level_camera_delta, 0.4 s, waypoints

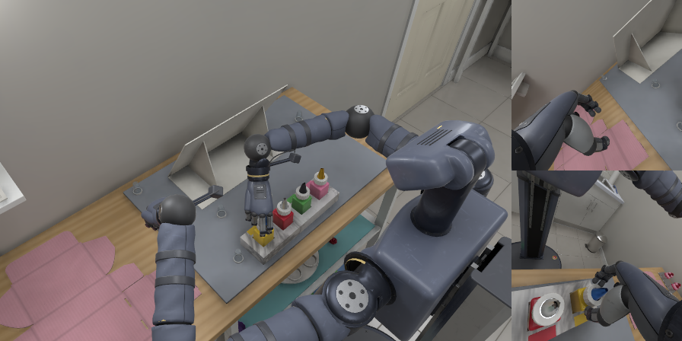R 30 996 709, 0 100 0, 6 0 -100, 46, tips 15 16 124, 24 77 125, 6 78 126, -10 40 66, -22 40 60. L -201 871 598, 0 100 1, 59 1 -80, 48, tips 15 -15 125, 24 -78 126, 6 -78 125, -10 -41 66, -21 -39 59. Base. Camera 1985, 0 74 67, 100 -1 0

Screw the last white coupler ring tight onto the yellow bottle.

R500500499501431499501t500500500i500501500r500500500l500500500 L500500500500500500499t500500500i500500500m500499500r500500500l500500500
